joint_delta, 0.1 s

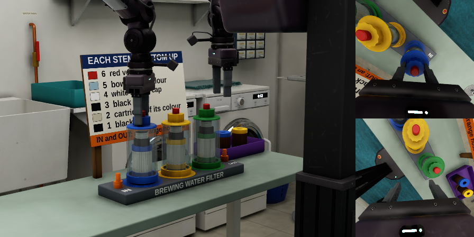R joints 101 36 -116 128 -70 -4 117, 338 -119 1046, 0 0 -100, 89 -46 0, 76. L joints 89 32 -113 106 -67 -7 16, 412 116 984, -1 0 -100, -54 84 1, 46. Torso joints 891. Base. Camera -693 1011 1218, 72 -67 -16, -68 -73 0

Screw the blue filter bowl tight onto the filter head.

R499500499500501499499500 L528487464504526515259491 T501 B500500500
